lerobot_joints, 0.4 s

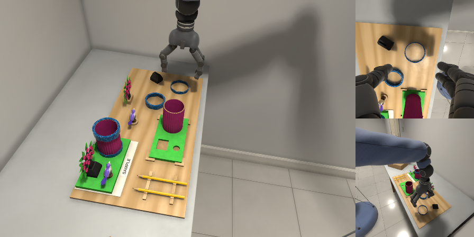R joints 114 34 -126 79 -71 23 -67, 909 -342 885, 0 0 -100, -94 -34 0, 110, tips 0 -67 177, 15 65 178, -15 66 178. Torso joints 572. Base. Camera 569 408 1469, 28 -63 -72, -88 -47 7
{"j1.pos": 113.5, "j2.pos": 33.6, "j3.pos": -126.2, "j4.pos": 78.6, "j5.pos": -71.5, "j6.pos": 23.4, "j7.pos": -67.2, "grip.pos": 72, "thumb_x.pos": 0.0, "thumb_y.pos": -67.2, "thumb_z.pos": 176.5, "index_x.pos": 15.2, "index_y.pos": 65.4, "index_z.pos": 177.9, "middle_x.pos": -15.2, "middle_y.pos": 65.5, "middle_z.pos": 178.0, "t1.pos": 571.6, "forward.pos": 0.0, "left.pos": 0.0, "turn_left.pos": 0.0}

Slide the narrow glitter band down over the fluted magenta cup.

{"j1.pos": 113.1, "j2.pos": 33.7, "j3.pos": -126.3, "j4.pos": 78.3, "j5.pos": -71.2, "j6.pos": 23.2, "j7.pos": -67.4, "grip.pos": 72, "thumb_x.pos": 0.0, "thumb_y.pos": -67.1, "thumb_z.pos": 176.7, "index_x.pos": 15.2, "index_y.pos": 65.5, "index_z.pos": 178.2, "middle_x.pos": -15.2, "middle_y.pos": 65.6, "middle_z.pos": 178.2, "t1.pos": 571.6, "forward.pos": 0.1, "left.pos": 0.0, "turn_left.pos": 0.0}
